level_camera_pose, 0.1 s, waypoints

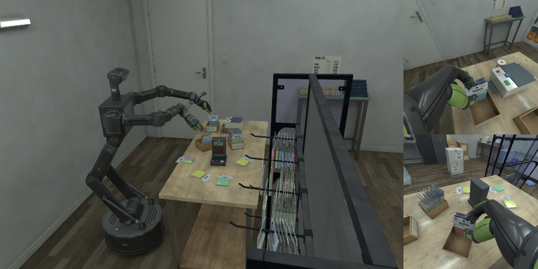R -49 913 2177, 46 85 26, 50 0 -87, 19, tips 15 30 125, 24 64 125, 6 64 125, -10 40 66, -22 39 60. L 29 919 2573, 51 85 -14, -26 0 -97, 19, tips 15 -30 124, 24 -64 125, 7 -64 125, -10 -40 66, -22 -39 59. Base. Camera 1091, -2 40 91, 100 4 0
R488728794546585526550500413019t500500500i500500500m500500500r500500500l500500500 L507730893551585486474500403019t500500500i500500500m500500500r500500500l500500500 B500500500

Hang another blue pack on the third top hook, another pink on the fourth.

R490732790546585526550500413019t500499500r500500499l500499499 L507733897551585486474500403020i500499500l500501499
